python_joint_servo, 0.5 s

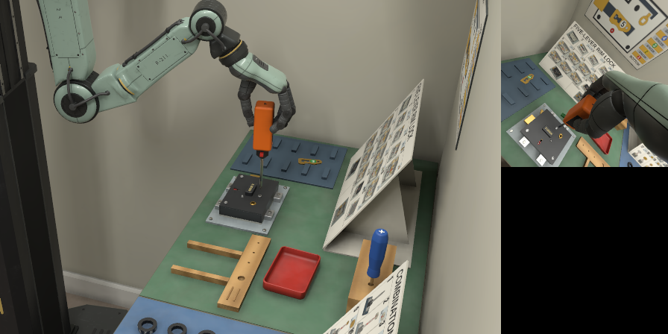R joints -2 -3 134 2 -93 -3, 500 43 239, 1 -1 -100, 99 10 1, 36, tips 20 28 148, 27 83 150, 5 82 150, -16 77 145. Torso joints 817. Base. Camera 631 -1249 899, -10 85 -52, 99 14 4
arm.servo_j([-0.040, -0.057, 2.342, 0.035, -1.630, -0.053])
arm.gripper.move(0.036)
arm.move_thumb(0.020, 0.028, 0.148)
arm.move_index(0.027, 0.083, 0.150)
arm.move_middle(0.005, 0.082, 0.150)
arm.move_ring(-0.016, 0.077, 0.145)
torso.move(0.817)
base.move(0.000, 0.000, 0.000)

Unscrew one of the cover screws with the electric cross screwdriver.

arm.servo_j([-0.021, -0.070, 2.329, 0.059, -1.604, -0.056])
arm.gripper.move(0.021)
arm.move_thumb(0.024, 0.060, 0.138)
arm.move_index(0.027, 0.062, 0.144)
arm.move_middle(0.005, 0.072, 0.146)
